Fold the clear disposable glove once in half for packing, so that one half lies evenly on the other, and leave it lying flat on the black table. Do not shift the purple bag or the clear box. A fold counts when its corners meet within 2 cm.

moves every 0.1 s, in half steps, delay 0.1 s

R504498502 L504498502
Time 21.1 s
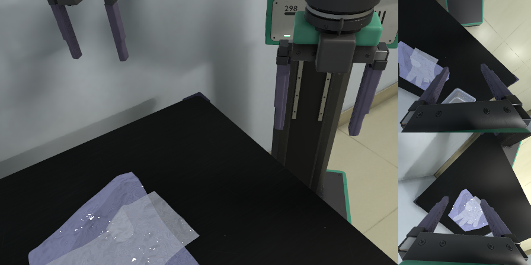C542 R449574379500600500597500478080e464521452 L530578329500600500598500478080e603528343

L504500502
R502500501
Re498492499 Le499494497
Re500484500 Le499490497
Re500482500 Le502490496
Re499480502 Le502488496
Re497476501 L502500501e502484496
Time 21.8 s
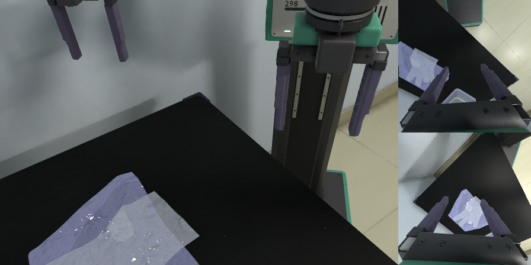C542 R449574379500600500597500478080e464518452 L530578329500600500598500478080e603527343

Re497474501 Le500484496
Re498470499 Le503482495
Re498466499 Le503478495
Re498464499 Le503478495
Re497464496 Le500478496
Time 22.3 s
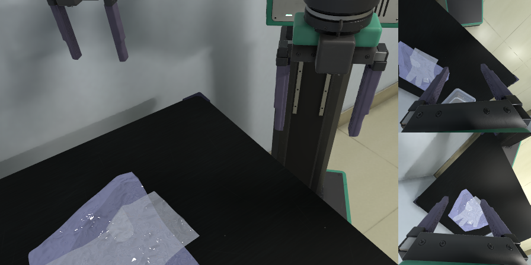C542 R449574379500600500598500478080e464510452 L530578329500600500598500478080e604521341

Re497464496 Le500478496
Re496464495 Le500480496
Re494464495 Le500478496
Re494464495 Le500476496
Re495464493 Le499478497
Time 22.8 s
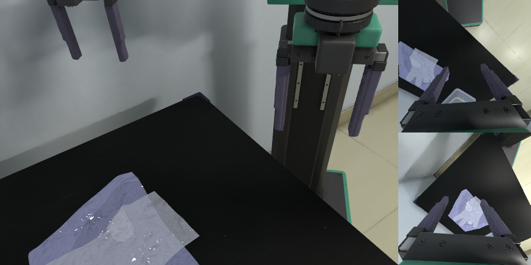C542 R449574379500600500597500478080e462498451 L530579329500600500598500478080e604514340

Re493466492 Le499480497
Re493466492 Le497480496
Re491466491 Le497478496
Re492466489 Le497478496
Re492468489 Le496478498
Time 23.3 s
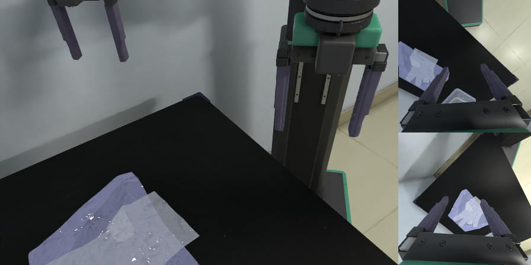C542 R449574379500600500597500478080e461490449 L530579329500600500598500478080e604509339

Re491472491 Le496480498
Re489472490 Le496480498
Re488470487 L502496501e496478498
R502496501e490474488 Le496482498
Re493482492 Le498488499
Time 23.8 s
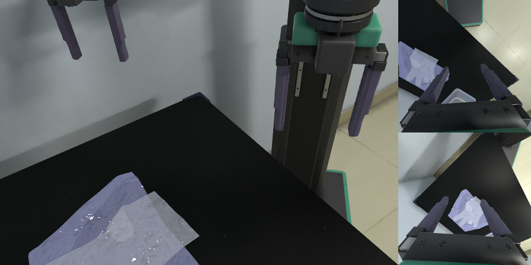C542 R449574379500600500598500478080e458481446 L530578329500600500598500478080e603503339

hold
Re497492496 Le498492499
L504496502
hold
hold
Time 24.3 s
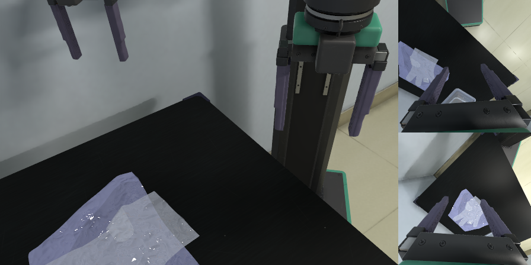C542 R449574379500600500598500478080e457478444 L530578329500600500598500478080e602501339

hold
R514524480498486504460
R527554460498472508460
R532566451498468508460
R531566448496468507461
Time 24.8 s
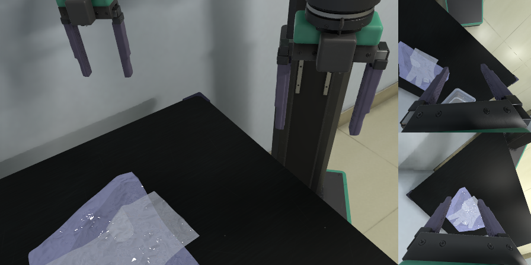C542 R452582373497600500600503491050e454483440 L530578329500600500598500478080e603501339

R531564448496466507500
R532564451495466509500
R532564451495468509500
R532564451495468509500
R530566450495466509500e520602465
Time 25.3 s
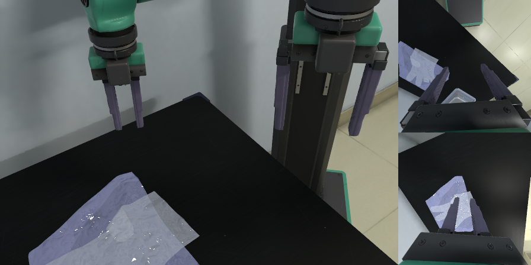C542 R461602358491599495596510525026e449517429 L530578329500600500598500478080e603500339

R531566448497466510500
R533564449495466509500
R533564449495466509500
R531564448495466509500
R531562453496468507500
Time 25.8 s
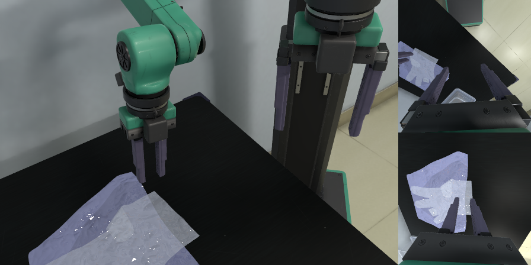C542 R469621344486599490583517554026e458539418 L530578329500600500598500478080e603500339

R526548462496474507500
R518530473497482505500
R509514487
R504504497497498501500
R502498501
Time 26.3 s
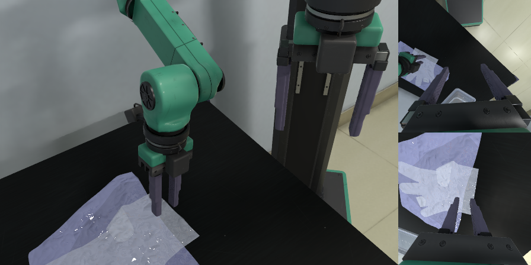C542 R472629337485598486574520564026e463545413 L530578329500600500598500478080e602500339

hold
hold
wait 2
R504496502
hold
hold
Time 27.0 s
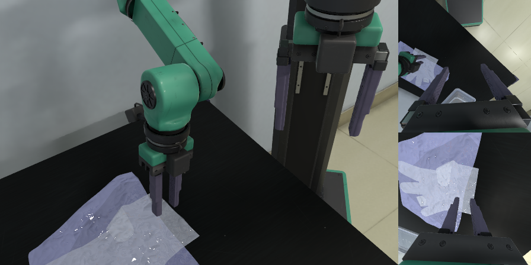C542 R473629337485598486574521564026e463544413 L530578329500600500598500478080e602500339

hold
R497514501
R495528502
R497530501
R502526501
R501524503
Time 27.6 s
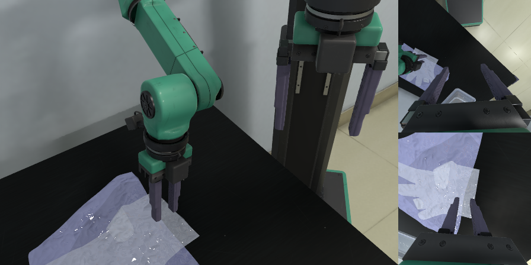C542 R472634337485598486574521564026e465546412 L530578329500600500598500478080e602500339

R504520505
R512510511
R523508521
R534508531
R543508540503500499500
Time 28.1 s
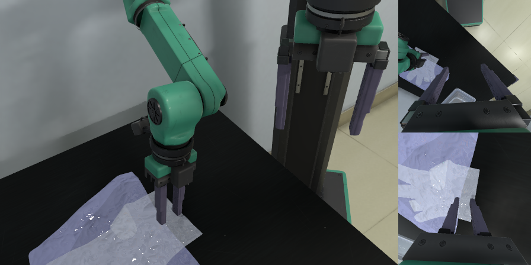C542 R474637339485598486574521564026e466548412 L531578329500600500598500478080e602500339

R548510547510500489500
R550512548516500481500
R551512546519500480500
R552512547518500482500
R551510546511500488500
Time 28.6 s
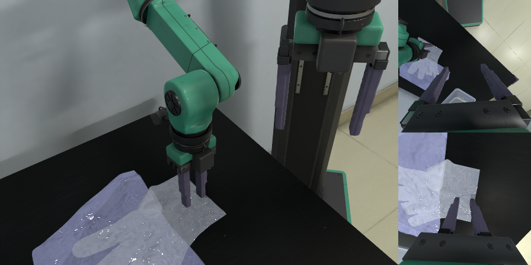C542 R487638350497600496575505566026e466548416 L531578329500600500598500478080e602500339

R548508547
R547506549
R550506548
R549506545
R549506545e505504512
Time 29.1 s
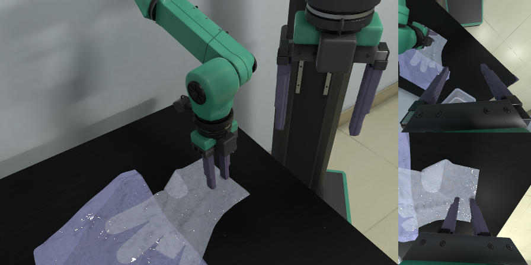C542 R500639361500600499575500566026e466549421 L530578329500600500598500478080e602500339

R549506545
R549506545
R549506545
R549506545
R548504547508500493500
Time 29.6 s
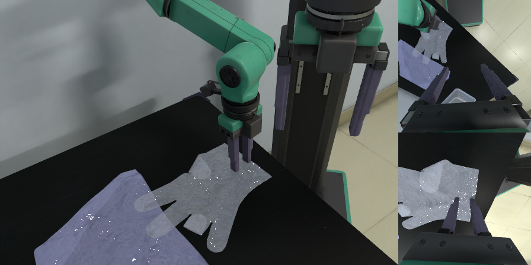C542 R511639371500600499575500566026e468550424 L530578329500600500598500478080e602500339

R548502547514500487500
R544502541513500484500
R538504535511500488500
R528504528508498493500
R519506521
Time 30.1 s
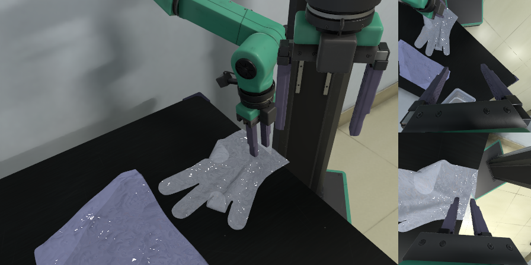C542 R522638381509599507575489565026e469552427 L530578329500600500598500478080e602500339

R511506514
hold
hold
R502506505
hold
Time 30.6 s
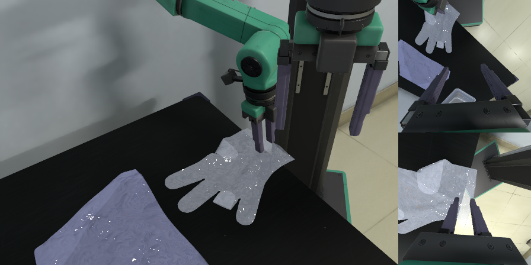C542 R524638383510599508574487566026e470552427 L531578329500600500598500478080e602500339

hold
hold
R502504505500500500518
R504494509493500510500
R506480510483500520500
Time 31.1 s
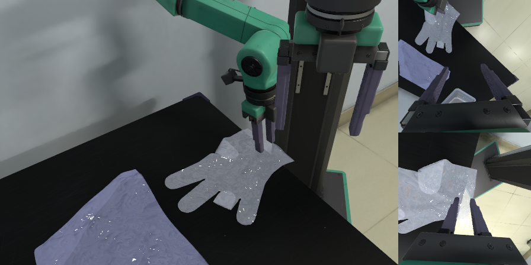C542 R524638383508599507574489566026e470552427 L530578329500600500598500478080e602500339

R511476510477500527500
R516480513477500527500
R515486514477502527500
R514492512476502526500
R512498511476500526500
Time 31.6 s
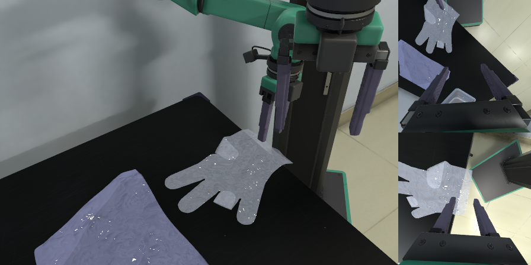C542 R527633386484598487574521564044e476556432 L531578329500600500598500478080e602500339

R511500510478498525500
R511504510478500525500
R507508508477500527500
R504512505477500527500
R502518501478500525500
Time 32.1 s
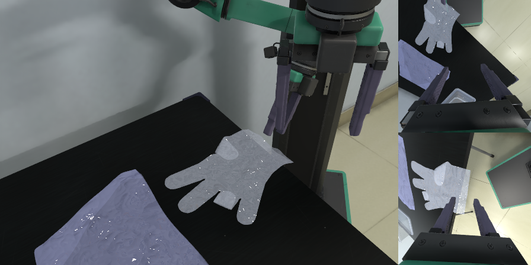C542 R530634388462586466564551557044e487561434 L531578329500600500598500478080e602500339

R496522495478500525500
R486522488478500525500
R476516481478500525500
R472506477480500521500
R481492484489500512500
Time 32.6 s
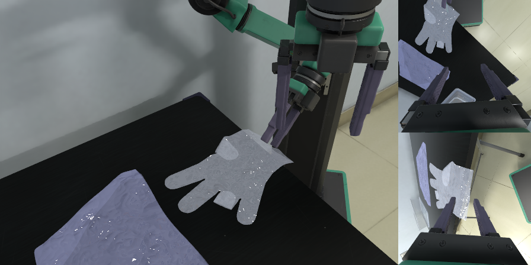C542 R525639384442563449548578542044e500565431 L531578329500600500598500478080e602500339

R493480496
R497484501
hold
hold
hold
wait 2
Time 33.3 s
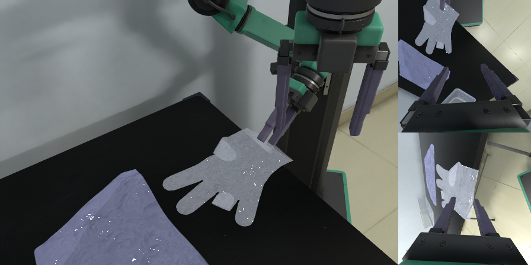C542 R524637383441562448546579541044e499565431 L531578329500600500598500478080e602500339

R501500503
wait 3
R500506500
R500510500
R500506500
hold
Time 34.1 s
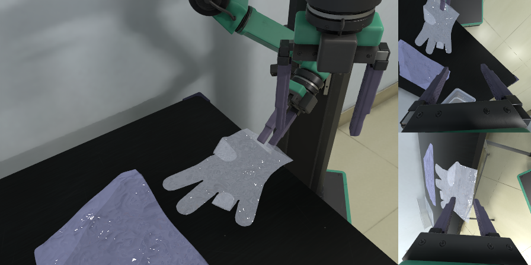C542 R524638383441562448546579541044e499565431 L531578329500600500598500478080e602500339

hold
R499500502498500499460
R499500502498500499460
R501498503500500500460
R501498503500500500483
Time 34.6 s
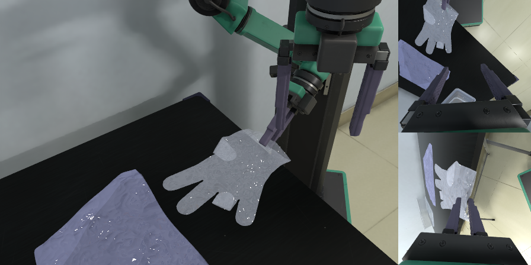C542 R524638383441561448546579540002e499565431 L531578329500600500598500478080e602500339

hold
hold
hold
R502500501
R502496501
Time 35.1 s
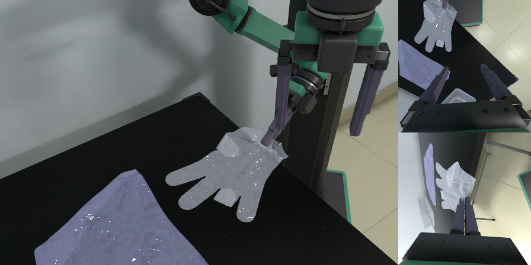C542 R524638383441561448546579540002e499565431 L531578329500600500598500478080e602500339

R501490503504500497500
R501484503505500494500e477496497
R497474501512500486500
R495466497519500480500
R490458493521500477500
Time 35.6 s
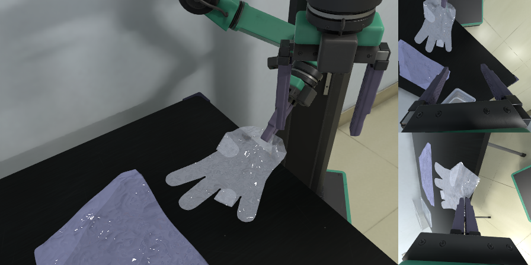C542 R524634383447570453553571546002e494564431 L531578329500600500598500478080e602500339

R488452489521500477500
R484450487521500477500
R480450486522500475500
R477452479523500473500
R472452475524502474500
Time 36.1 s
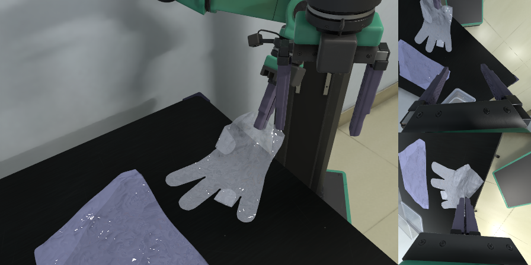C542 R519621379467589470567545559002e478557433 L531578329500600500598500478080e602500339

R465454471524502474500
R461458467524500474500e448458478
R459466466522500475500e452456476
R457474465522500475500
R456482462522500475500
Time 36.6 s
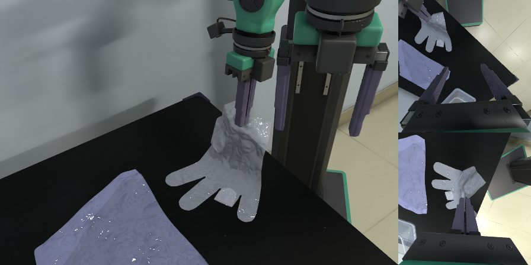C542 R507609369492599493575511566002e462544427 L530578329500600500598500478080e602500339

R458488463520500479500
R475494478511500488500
hold
R503498504500500500500
hold
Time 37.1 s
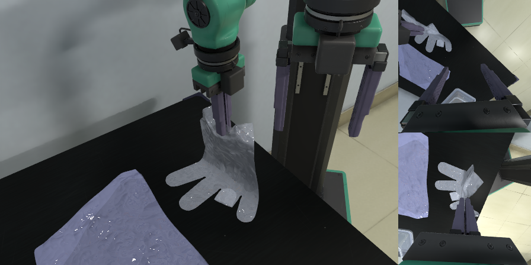C542 R501608363503600502575497566002e459541424 L530578329500600500598500478080e602500339

hold
hold
hold
hold
hold
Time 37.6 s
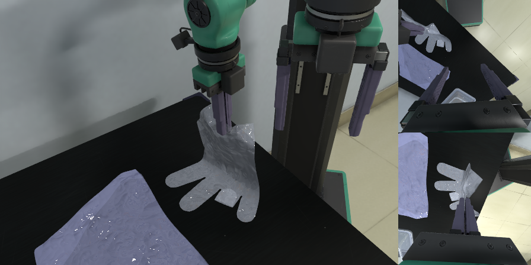C542 R501608363503600502575497566002e459541424 L530578329500600500598500478080e602500339

hold
hold
hold
R474510480510500489500
R447520462519502480500
R442532455519502476500
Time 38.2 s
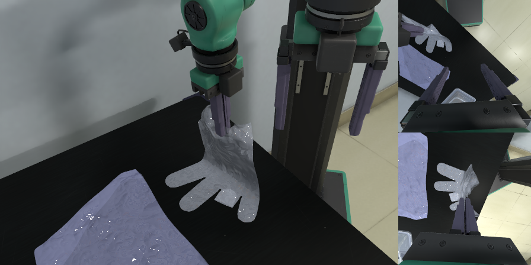C542 R499609362506600505575492566002e459541423 L531578329500600500598500478080e602500339

R445544458519502476500
R455558466518502478500
R464568473516502481500
R474578480512502486500
R484578487510500489500
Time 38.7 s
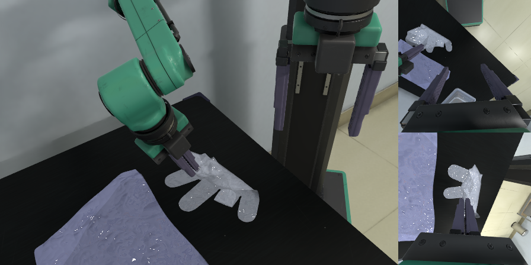C542 R485623351529593524571462560002e466546408 L530578329500600500598500478080e602500339

R491550495
hold
R500500504499500502500
hold
hold
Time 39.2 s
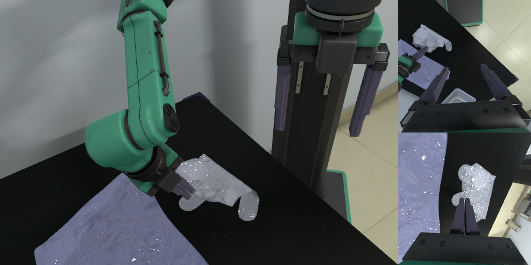C542 R483634349534590528568456558002e473548400 L530578329500600500598500478080e602500339

hold
hold
R502498501
hold
hold
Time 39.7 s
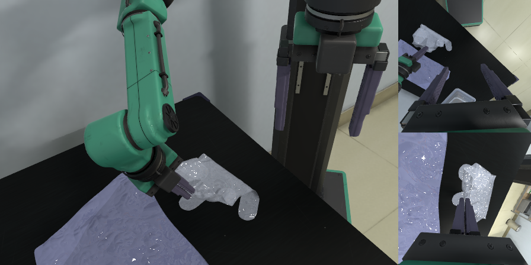C542 R483634349534590528568456558002e473548399 L530578329500600500598500478080e602500339

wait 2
R502496501500500500540
R504494502499500502540
R506484501492500512540
R509478500485500517540
R508482502489500512538
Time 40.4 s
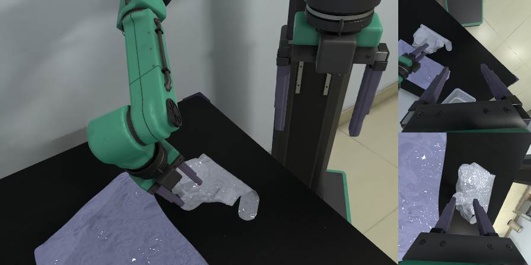C542 R483633349530592526570460559042e471548402 L530578329500600500598500478080e602500339

R505492503
hold
hold
hold
hold
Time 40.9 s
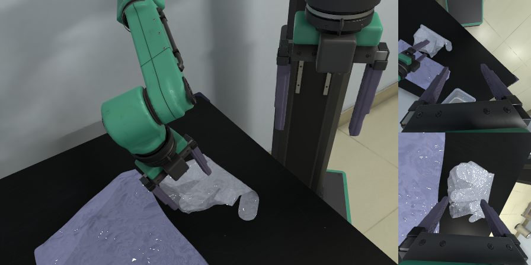C542 R484631349525594521572467561080e469548406 L530578329500600500598500478080e602500339

hold
hold
hold
R498490499492508512481
R496482495486516524500
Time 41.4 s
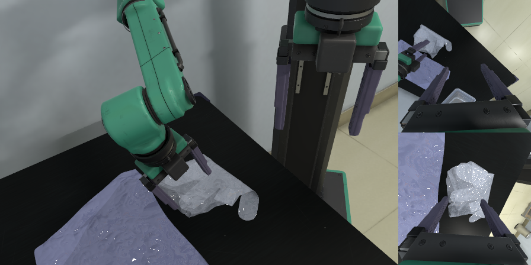C542 R484631349525594521572467561080e469548406 L530578329500600500598500478080e602500339

R496482495484520528500
R497488496483522525500
R497494496484524523500
R497498496486530520500
R499498497492560512500
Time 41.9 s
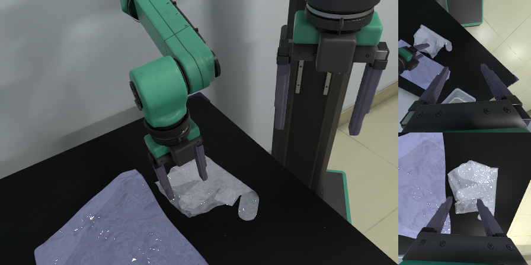C542 R482627348505600504587494548061e465547415 L530578329500600500598500478080e602500339

R500498500498592504500
R502500501500604500500
R501500503500604500500
R503498504502602501500
R504502502502594501500
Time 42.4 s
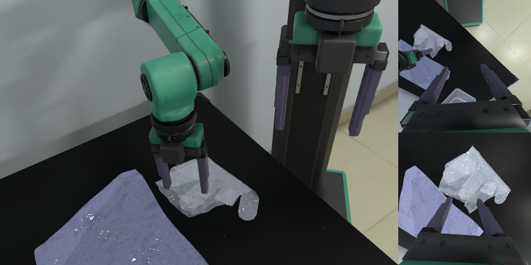C542 R482628347500600499595500470061e470552419 L530578329500600500598500478080e602500339

R502520501499566502500
R501538503499538502500
R501540503500516500500
R502534501
R502526501
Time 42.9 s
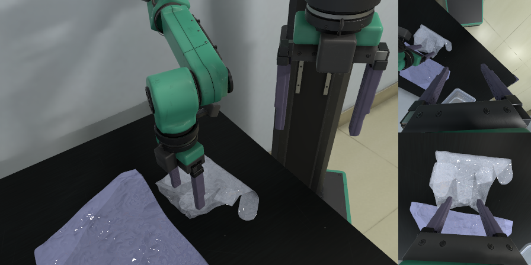C542 R482634347500600501566500425061e477557419 L530578329500600500598500478080e602500339

R502520501
R502510501
hold
hold
hold
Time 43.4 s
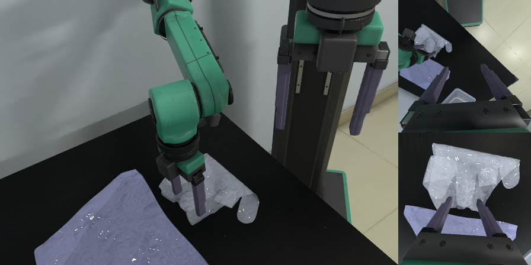C542 R482639347500600500566500425061e478558418 L531578329500600500598500478080e602500339

hold
R504504505500500500517
R511504505
R514504507
R515504510
R515504510
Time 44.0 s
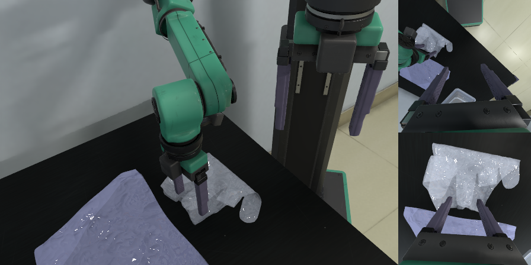C542 R484639347500600500566500425061e478558419 L530578329500600500598500478080e602500339

R513504509
R509504509
hold
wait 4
R503504504500500500490
R503504504500500500490
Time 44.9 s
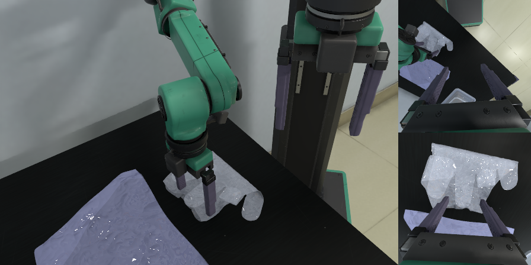C542 R485639348499600500566500425078e479558420 L531578329500600500598500478080e602500339

R503502504500500500490
R503502504501500498503
hold
R504502509500502500500
R506502514500506500500
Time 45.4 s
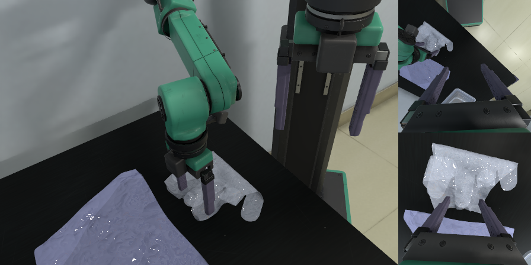C542 R486639348500600500566500425071e479558420 L530578329500600500598500478080e602500339

R507502517500506500500
R509502518500506500500
R507502513
hold
hold
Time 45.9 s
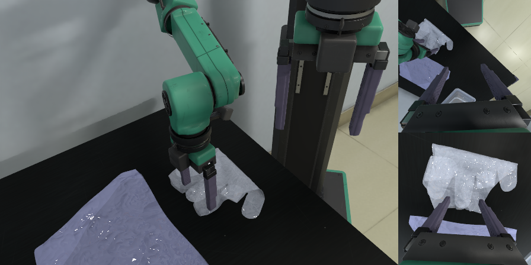C542 R487639351499600500562500422071e479559422 L531578329500600500598500478080e602500339

L487538509502500510460
L472576519503500520460
L469588522504500522460
L468588519505500525460
L468588519505500525460
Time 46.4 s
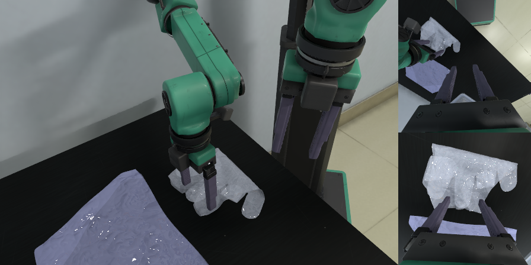C542 R487639351499600500562500422071e479559422 L525594332487599503597513478025e603509339

L469586520503500524500e499556511
L469586522503500524500e493556514
L467586521505500525500e495562520
L467586521505500525500e490564524
L469584520503500524500e486562529
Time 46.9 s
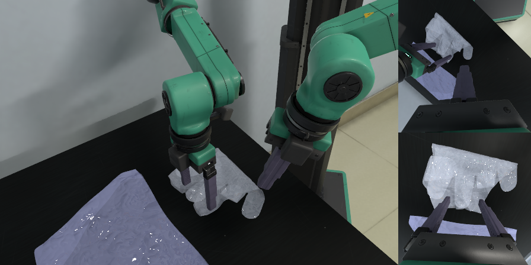C542 R487639351499600500562500422071e479559422 L514620338464593509591537479000e600528344

L473574518503500521500
L479562514503498517500
L487546509501498512500
L495530506
L499520502
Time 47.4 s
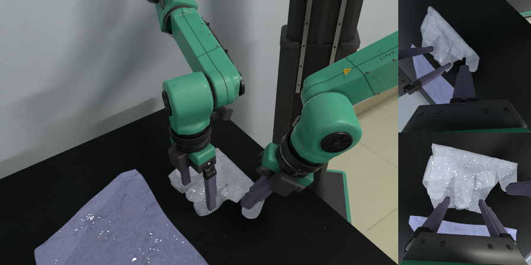C542 R487639351499600500562500422071e479559422 L509636341452587511585549481000e596539351

L500516500
L502510501
hold
hold
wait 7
R504502506 L504506502
